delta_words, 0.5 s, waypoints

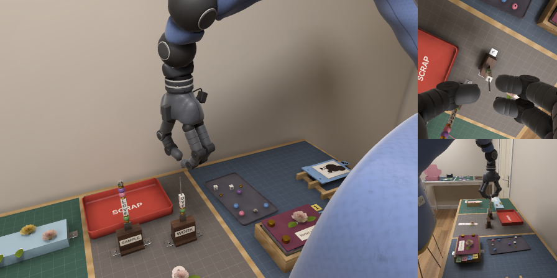R -63 376 617, 0 100 -1, 75 -1 -67, 16, tips 0 -20 159, 15 18 160, -15 18 160. Camera 609, 0 46 89, 100 1 0

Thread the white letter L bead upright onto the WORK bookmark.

R right 45 down 89 away 123 cw 31 close 1t500499500i500499500m500500500
